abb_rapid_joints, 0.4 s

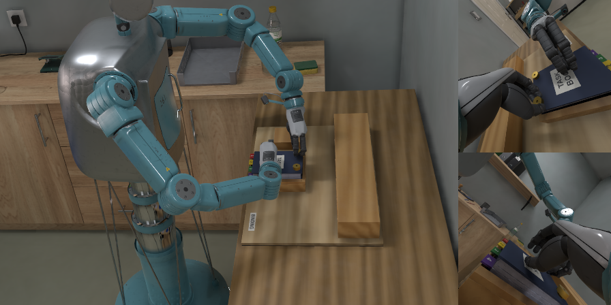R joints 41 30 -62 74 140 -51 -103, 421 -6 939, 0 71 -70, 0 70 71, 17, tips 15 32 123, 24 64 126, 6 65 125. L joints 84 24 -109 77 104 -31 -28, 507 41 933, 0 0 -100, -32 95 0, 14, tips 17 -31 124, 24 -60 125, 6 -60 125. Torso joints 401. Base. Camera 599 -1634 2138, -15 80 -58, 99 11 -10
T_ROB_R: MoveAbsJ [40.7,29.7,-62.4,74.4,140.2,-50.7,-102.9], vmax, fine, tool0;
T_ROB_R: g_MoveTo 17.4;
T_ROB_R: Set_thumb [15.5,32.4,123.3];
T_ROB_R: Set_index [24.2,64.4,125.7];
T_ROB_R: Set_middle [6.2,65.1,125.3];
T_ROB_L: MoveAbsJ [84.0,23.9,-109.2,77.5,103.7,-31.1,-27.5], vmax, fine, tool0;
T_ROB_L: g_MoveTo 13.7;
T_ROB_L: Set_thumb [16.9,-31.2,123.8];
T_ROB_L: Set_index [23.8,-59.6,125.3];
T_ROB_L: Set_middle [5.8,-60.3,124.6];
Set_torso [401.4];
Set_base [0.0,0.0,0.0];

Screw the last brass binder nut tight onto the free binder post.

T_ROB_R: MoveAbsJ [40.6,29.4,-62.5,73.5,140.0,-50.9,-103.3], vmax, fine, tool0;
T_ROB_R: g_MoveTo 37.1;
T_ROB_R: Set_thumb [14.4,11.9,125.7];
T_ROB_R: Set_index [24.2,64.3,125.7];
T_ROB_L: MoveAbsJ [76.4,16.2,-94.3,56.1,118.4,-57.7,-74.2], vmax, fine, tool0;
T_ROB_L: g_MoveTo 0.3;
T_ROB_L: Set_thumb [16.0,-50.3,116.8];
T_ROB_L: Set_index [22.1,-48.5,121.3];
T_ROB_L: Set_middle [5.3,-51.8,120.6];
Set_base [0.1,0.1,0.0];
